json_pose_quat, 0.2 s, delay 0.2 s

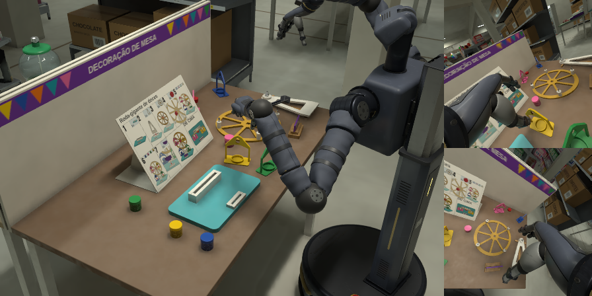R 434 83 431, -6 4 -100, 100 -1 -6, 96, tips 15 -12 123, 21 106 124, 4 106 125, -13 107 122, -28 104 102. L 385 374 229, 33 -33 -88, -87 26 -42, 71, tips 15 -4 125, 24 -90 126, 6 -90 125, -10 -40 66, -21 -39 60. Base. Camera -597 1481 1049, 59 -59 -54, -70 -71 0
{"right": {"position": [0.434, 0.083, 0.431], "rotation": [0.034, -0.709, -0.704, 0.005], "gripper": 0.096, "thumb": [0.015, -0.012, 0.123], "index": [0.021, 0.106, 0.124], "middle": [0.004, 0.106, 0.125], "ring": [-0.013, 0.107, 0.122], "little": [-0.028, 0.104, 0.102]}, "left": {"position": [0.385, 0.374, 0.229], "rotation": [0.044, -0.559, 0.794, -0.236], "gripper": 0.071, "thumb": [0.015, -0.004, 0.125], "index": [0.024, -0.090, 0.126], "middle": [0.006, -0.090, 0.125], "ring": [-0.010, -0.040, 0.066], "little": [-0.021, -0.039, 0.060]}, "base": [0.000, 0.000, 0.000]}

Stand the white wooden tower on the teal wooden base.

{"right": {"position": [0.435, 0.082, 0.432]}, "left": {"position": [0.439, 0.313, 0.207], "rotation": [0.017, -0.441, 0.841, -0.313], "gripper": 0.073, "thumb": [0.015, -0.003, 0.125], "index": [0.024, -0.091, 0.126]}}
